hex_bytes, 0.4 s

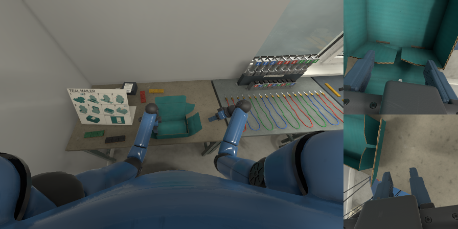R 285 703 402, -47 87 15, 80 36 47, 30. L -116 773 383, 0 100 2, 3 2 -100, 84. Base. Camera 858, 0 85 53, 100 0 0

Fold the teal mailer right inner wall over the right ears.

76097CA0A8576D8B34AD48008008008008008001A4800800800
